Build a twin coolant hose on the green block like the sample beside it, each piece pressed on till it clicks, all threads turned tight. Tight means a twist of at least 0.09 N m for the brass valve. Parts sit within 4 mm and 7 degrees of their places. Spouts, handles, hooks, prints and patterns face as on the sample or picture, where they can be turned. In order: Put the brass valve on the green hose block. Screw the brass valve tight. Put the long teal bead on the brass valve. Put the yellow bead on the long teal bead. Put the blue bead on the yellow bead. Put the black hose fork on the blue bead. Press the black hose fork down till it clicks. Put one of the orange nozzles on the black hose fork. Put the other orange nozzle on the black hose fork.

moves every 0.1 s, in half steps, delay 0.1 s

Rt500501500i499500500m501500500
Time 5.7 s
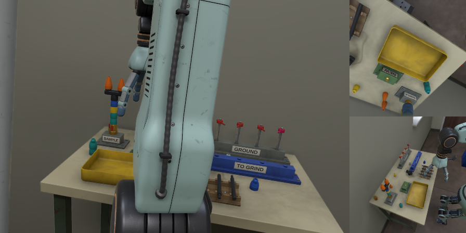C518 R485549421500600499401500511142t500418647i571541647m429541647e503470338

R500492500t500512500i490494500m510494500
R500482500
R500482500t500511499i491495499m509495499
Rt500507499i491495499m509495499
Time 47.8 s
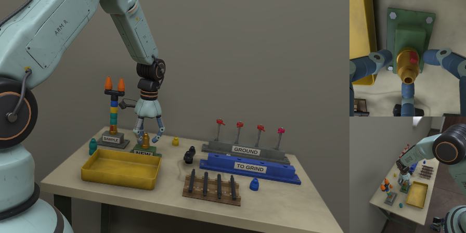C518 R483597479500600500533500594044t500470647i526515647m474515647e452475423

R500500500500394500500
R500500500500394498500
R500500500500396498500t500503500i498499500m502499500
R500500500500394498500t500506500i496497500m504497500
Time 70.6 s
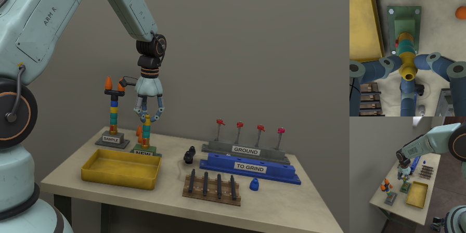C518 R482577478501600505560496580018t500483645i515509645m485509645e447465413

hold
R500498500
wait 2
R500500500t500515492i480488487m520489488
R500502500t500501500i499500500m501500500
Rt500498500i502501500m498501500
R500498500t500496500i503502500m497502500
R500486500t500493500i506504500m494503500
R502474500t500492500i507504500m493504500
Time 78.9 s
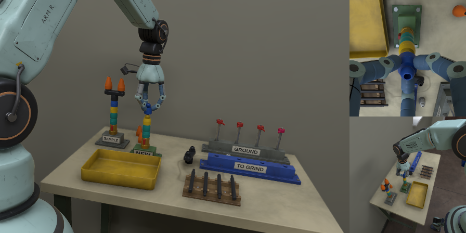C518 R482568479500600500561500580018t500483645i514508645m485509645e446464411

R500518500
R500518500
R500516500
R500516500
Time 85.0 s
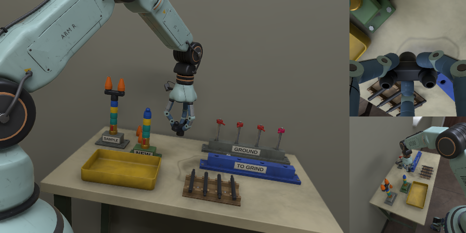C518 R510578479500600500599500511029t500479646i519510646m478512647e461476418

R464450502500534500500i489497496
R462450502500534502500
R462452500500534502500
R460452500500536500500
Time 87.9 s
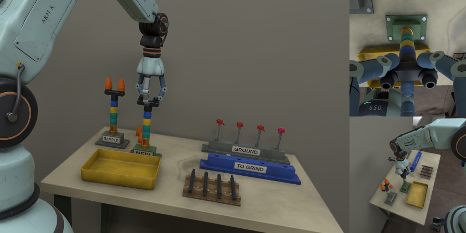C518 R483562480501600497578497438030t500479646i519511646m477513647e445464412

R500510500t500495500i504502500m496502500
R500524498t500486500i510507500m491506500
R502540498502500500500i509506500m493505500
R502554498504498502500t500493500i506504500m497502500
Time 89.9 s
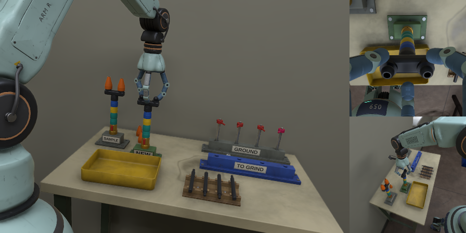C518 R483555480500600500579500438052t500466646i529517646m470517647e444461408

hold
hold
hold
R500504500
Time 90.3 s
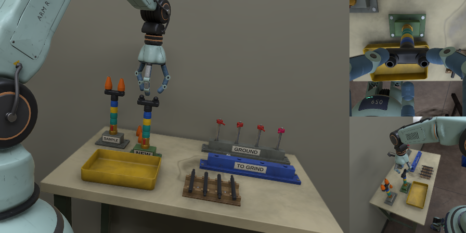C518 R483552480500600500579500438052t500466646i529517646m470517647e444461408

R500508500
R500520500
R500536500
R500560500
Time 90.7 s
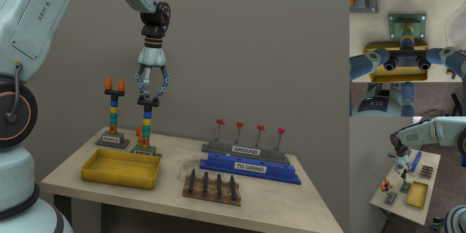C518 R483556480500600500579500438052t500466646i529517646m470517647e444462409

R500580500
R500584500
R500578500
R500564498
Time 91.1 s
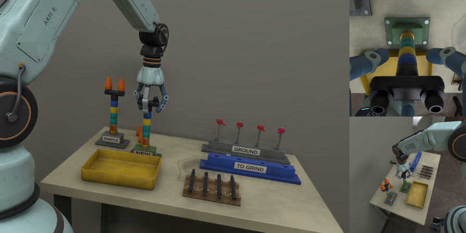C518 R483574480500600499579500438052t500466646i529517646m470517647e447467415

R500548498
R500534500
R500526500
R500522500
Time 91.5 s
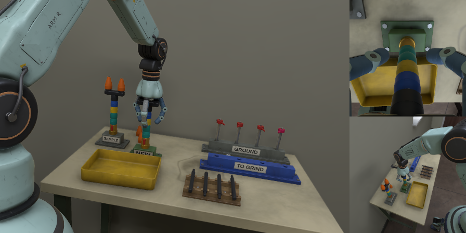C518 R483580480500600500579500438052t500466646i529517646m470517647e449469417

R500528500
R500530500
hold
R500516500
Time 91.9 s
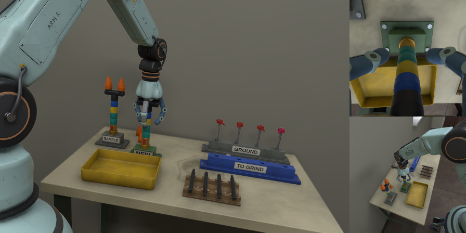C518 R483581480500600500579500438052t500466646i529517646m470517647e449469417

R500494500
R500458502
R500420502
R500396498
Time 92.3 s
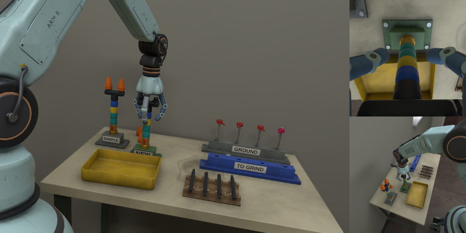C518 R483572480500600500579500438052t500466646i529517646m470517647e447466414

R500394498
R500414500
R500440502
R500466502
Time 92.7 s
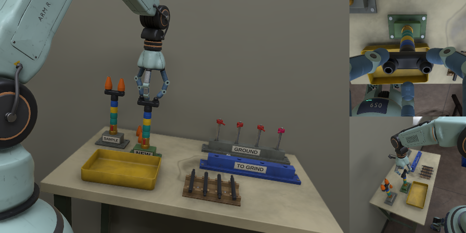C518 R483553480500600500579500438052t500466646i529517646m470517647e444461408

hold
R500500500
hold
R500500502t500505500i496498500m505497500
R497500510500498500500
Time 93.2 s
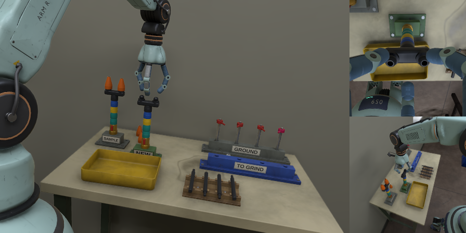C518 R483552480500600500579500438051t500467646i529517646m471517647e444461408

R495502525500496500500i496497500
R489504549500490500500t500504500i496497500m503498499
R485506570500484500500t500503499i497497499m505497498
R483520582500480500500t500502500i498499500m501499500
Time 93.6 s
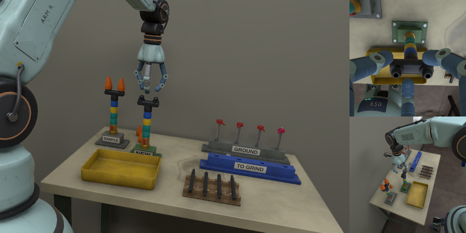C518 R481552490500600499583500444039t500472646i524514646m476514646e445466415

R483538586502478500500t500502499i497498499m504497499
R482558576502478500500t500499501i501501501m499501501
R487572562502478500500t500502499i497498499m503498499
R491584547502476500500t500499501i501501501m498501501
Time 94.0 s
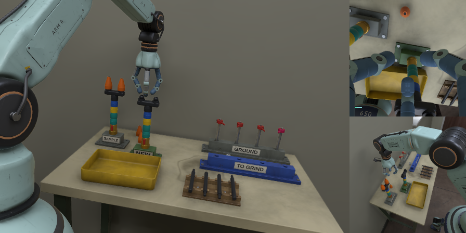C518 R477564506500600500591500459036t500473646i523513646m478513646e447478428

R494590535500476500500
R495596525500478500500t500499501
R496596519502478500500
R497590510502478500500
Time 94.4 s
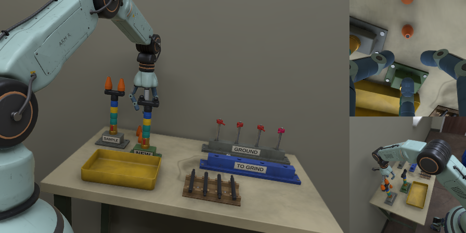C518 R476584512500600499597500475038t500473647i523514647m477513647e448489437

R499580506502482500500
R500558502502488500500
R500536500500492500500
R500516500
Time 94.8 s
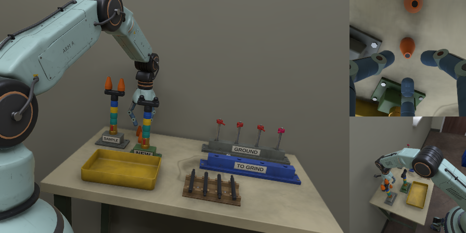C518 R476597513500600500599500486038t500473647i523514647m477513647e450495440

R500504500
hold
hold
R500512498
R500524498
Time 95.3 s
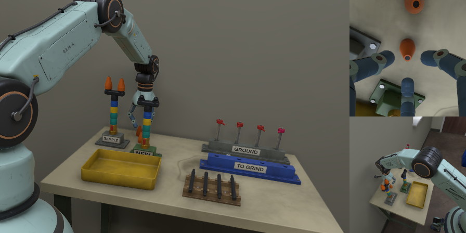C518 R476598513500600500599500486038t500473647i523514647m477513647e450496441

R500534498
R500538500
R500538500
R500534500t500506500i495497500m505497500
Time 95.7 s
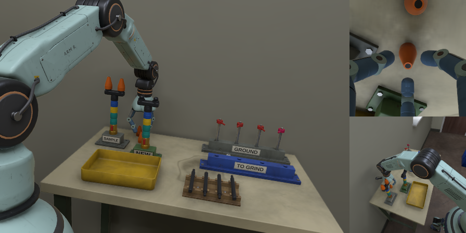C518 R476606513500600500599500486038t500473647i523514647m477513647e450500443

R500524500t500503499i498499499m502499499
R500514500t500506498i492495497m508496497
R500506500t500505500i496497500m505497500
Rt500503501i497498501m503498501
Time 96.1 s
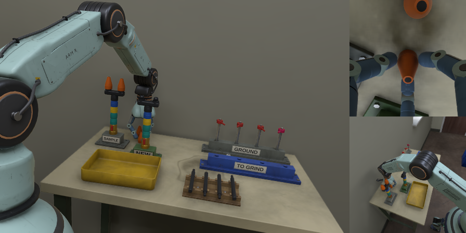C518 R476610513500600500599500486027t500478646i518511645m482511645e451502444

Rt500500501i498499501m502499501
Rt500501500i499500500m501499500
R500500500t500507497i492495496m508495496
R500488500t500515493i483490490m517490490
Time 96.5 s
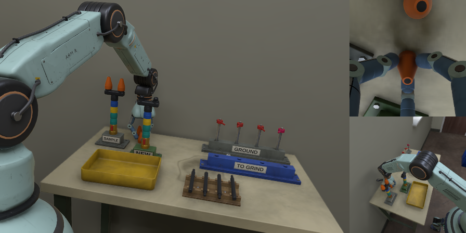C518 R476610513500600500599500486024t500479647i517510646m483510647e451502443

R500470500500498500500t500519490i477486485m523487485
R502444496500492500500t500519490
R503420490500484500500i477486485m522487485
R506404481500478500500t500519490i477486484m523487485
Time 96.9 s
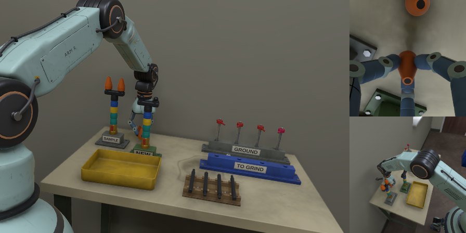C518 R476601512500600500600500490019t500482646i515509645m485508645e450495440

R511400471500476500500t500520489i475485483m525486483
R514402464500476500500t500522488i474484481m526485481
R516402460498476500500t500524486i471483478m529484478
R515406454498476500500i471482477
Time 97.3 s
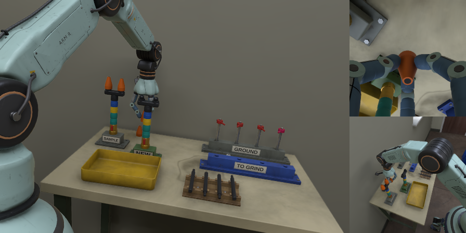C518 R478580506500600501600500508019t500482645i515509645m486508645e449481430

R517408450500474500500
R518412446498474500500
R522412443498476498500
R524416439498476498500
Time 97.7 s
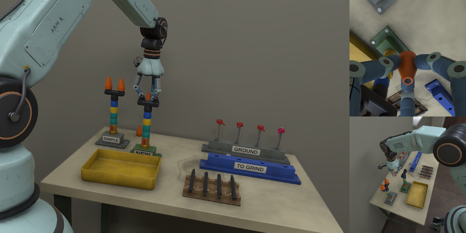C518 R482560494500600501596500527018t500482645i515509645m486508645e447469418

R523424435498476500500
R521438437498478500500
R520462447498484500500
R514488464498488500500
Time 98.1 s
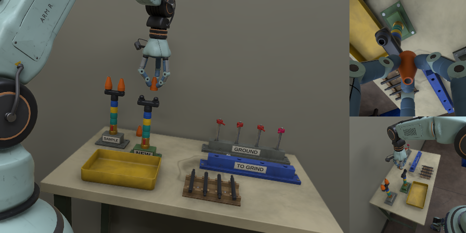C518 R487545481500600500590500543018t500482645i515509645m486508645e445461407

R506508483
R503510494500498500500
hold
hold
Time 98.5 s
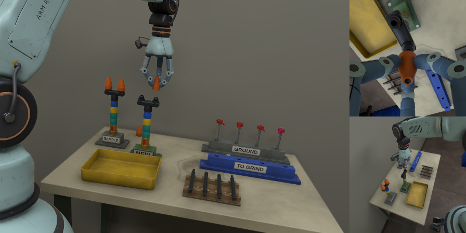C518 R489545477500600500588500547018t500482645i515509645m486508645e445460405

hold
R500514500t500527484i468480474m531482475
R500526500t500528482i466479471m533481472
R502530500t500529481i466479470m534481471
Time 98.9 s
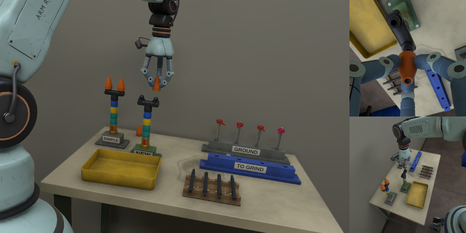C518 R489547477500600500588500547018t500482645i515509645m486508645e445461406

R502526500
R500524500i465479470
R500522500
R500518500
